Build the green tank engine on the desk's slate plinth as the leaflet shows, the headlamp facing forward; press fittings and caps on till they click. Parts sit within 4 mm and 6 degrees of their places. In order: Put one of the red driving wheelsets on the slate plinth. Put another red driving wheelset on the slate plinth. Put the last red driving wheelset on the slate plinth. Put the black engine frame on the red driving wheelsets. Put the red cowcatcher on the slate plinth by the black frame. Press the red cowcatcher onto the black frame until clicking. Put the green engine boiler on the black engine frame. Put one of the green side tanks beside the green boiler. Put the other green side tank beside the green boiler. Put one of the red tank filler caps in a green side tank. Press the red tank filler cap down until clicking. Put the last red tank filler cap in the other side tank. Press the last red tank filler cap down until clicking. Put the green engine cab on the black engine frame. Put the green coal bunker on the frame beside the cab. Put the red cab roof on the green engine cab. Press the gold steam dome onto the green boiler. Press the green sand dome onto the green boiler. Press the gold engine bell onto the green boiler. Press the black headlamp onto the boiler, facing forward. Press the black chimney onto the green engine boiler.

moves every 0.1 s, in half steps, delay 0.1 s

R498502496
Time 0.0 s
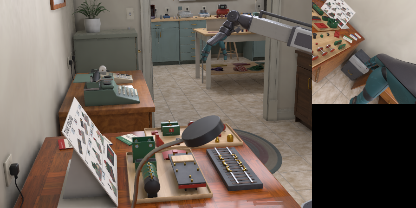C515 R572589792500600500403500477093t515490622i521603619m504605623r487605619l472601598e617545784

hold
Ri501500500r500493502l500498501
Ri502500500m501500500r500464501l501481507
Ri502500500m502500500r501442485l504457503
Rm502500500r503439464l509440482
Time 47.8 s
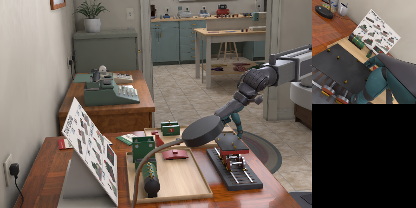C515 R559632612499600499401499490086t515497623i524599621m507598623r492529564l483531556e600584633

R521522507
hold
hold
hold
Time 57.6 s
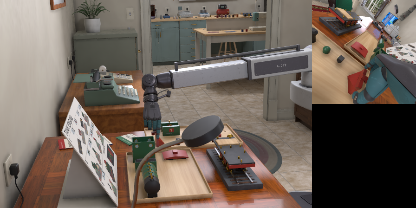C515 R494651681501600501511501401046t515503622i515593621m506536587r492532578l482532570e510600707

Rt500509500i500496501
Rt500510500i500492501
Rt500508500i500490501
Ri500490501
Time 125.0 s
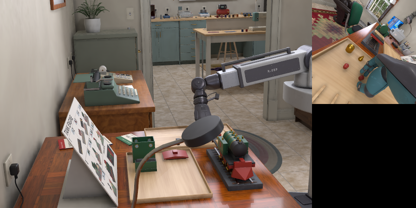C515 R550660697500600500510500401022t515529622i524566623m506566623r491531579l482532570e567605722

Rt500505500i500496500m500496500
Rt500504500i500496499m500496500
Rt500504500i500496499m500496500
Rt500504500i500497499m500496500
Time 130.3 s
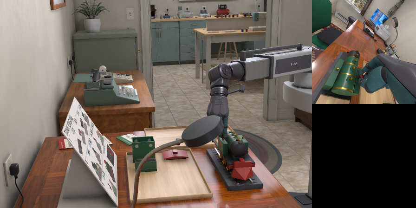C515 R554628610499600496483496401004t515539622i524561623m506556622r492529564l483531556e574582651

hold
hold
Rt499511495m500496498
hold
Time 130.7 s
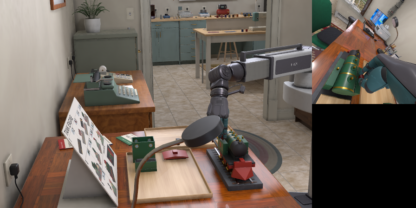C515 R554629610499600496483496401004t515539622i524561623m506556622r492529564l483531556e575582651

hold
R499508498
R499510498
R497510499t501510497m500494498
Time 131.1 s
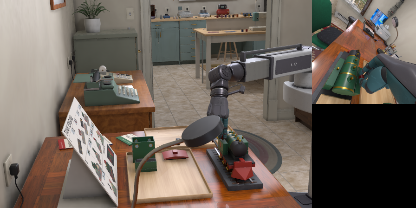C515 R554629610499600496483496401004t514540621i524560622m506557622r492529564l483531556e575583651

R496508497
R498506496
hold
R499506498t501510496m500496498
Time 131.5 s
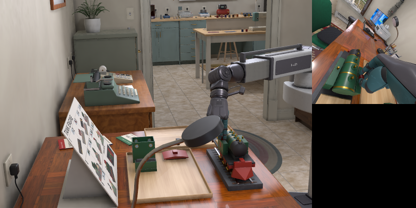C515 R554630610499600496483496401004t514539622i524560622m506556622r492529564l483531556e574583651

Rt501508497i499496499m500497499
Rt501506498i499497499m500498499
Rt500502500i500499500m500499500r500500499
Rt500499500i500501500m500500499r500501500l499500500
Rm500501500r499500500l499500500
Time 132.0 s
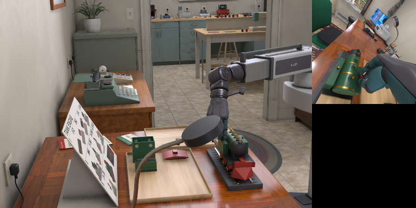C515 R554630610499600496483496401006t514538622i524561623m506557623r492529564l483531556e574583651

Rt500499500i500501500r499500500l501500500
Rt500499500i500501500m500501500r500499500l501500500
Rt500497500i500503500m500503500
Rt500491500i500508500m500508500r500500503l500500502
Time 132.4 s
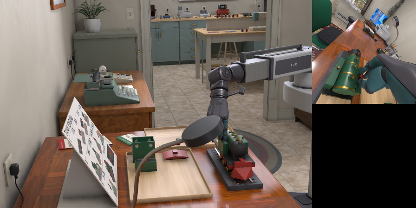C515 R554630610499600496483496401008t514537622i524563623m506558622r492529565l483531556e574583651

Rt501486500i499509500m500513500r500501506l500500508
Rt501484500m500510501l500499508
Rt501487500i500502500m500505501l500501509
Rt501491499i500499500r499501503l500501504
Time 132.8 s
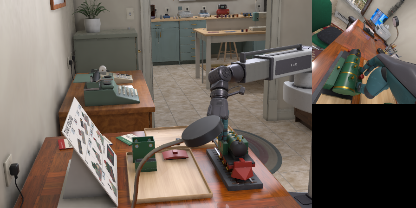C515 R554630610499600496483496401029t515527622i523571623m506569623r492529570l483530562e574583651

Rt501495500r499501503l500501503
Rt501498500r499501503l500501502
R499504498503500501500t500504501r500501503l500501502
R498500496506500499500t499506501r500501503l500501502
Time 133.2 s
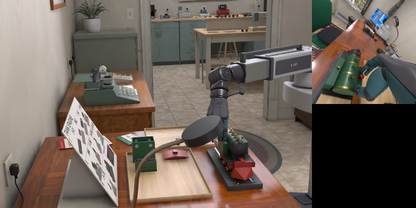C515 R554630610499600496483496401037t516519621i524570623m506570623r491531574l482531566e574584651

R498496496507500496500t499506501l500501502
R498490496r500500502l500501503
R497486495
R494486483
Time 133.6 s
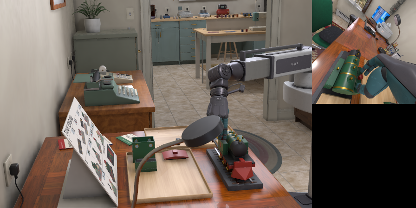C515 R554628610500600500483500401030t515525622i524570623m506570623r491531578l481532569e574581649

R491490469
R490496467
R493500472
R495502485
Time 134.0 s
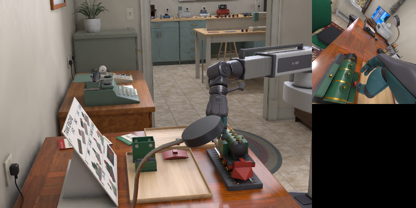C515 R553626606500600500483500401030t515525622i524570623m506570623r491531578l481533570e572579645

R496504493
hold
hold
R499508498
R500514496502498499500
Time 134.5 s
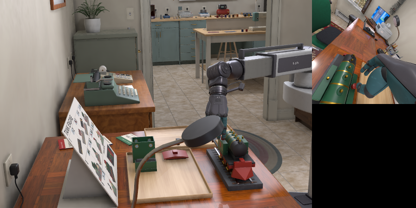C515 R553626604500600500483500401030t515525622i524570623m506570623r491531578l481533570e572579643

R500514496
R499514498
R499518498
R501520497t501500500
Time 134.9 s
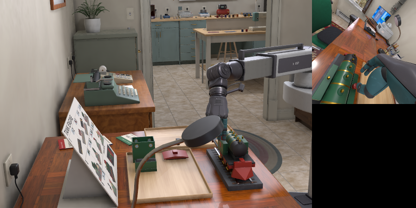C515 R553627604501600501484501401030t514525622i524570623m506570623r491531578l481533570e571580643

R501522497
R501522497t502499501
R501522497t503498501
R503522496
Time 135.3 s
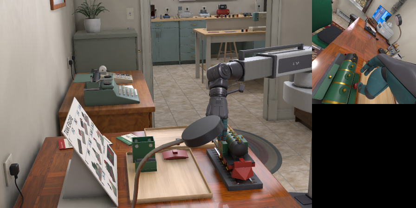C515 R553627604501600502484502401029t513527621i524570623m506570623r491531578l481533570e571580642

Rt505497502
hold
Rt506497503
Rt507497503
R501520497t507496503
R500514496t507496503
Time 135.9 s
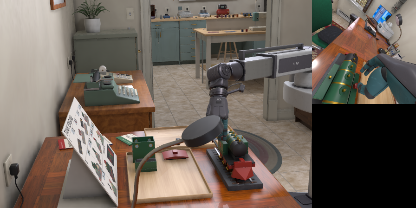C515 R553627604500600502484502401029t513526621i524570623m506570623r491531578l481533570e571580642

R498508496t507496503
R497502499
R498500501
R504502512
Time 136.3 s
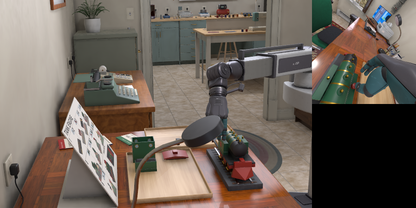C515 R553627604501600502484502401032t519523624i524570623m506570623r491531578l481533570e571579642

R508506525t497501499
R507516528t495502498
R506522521t495502498
R503520510
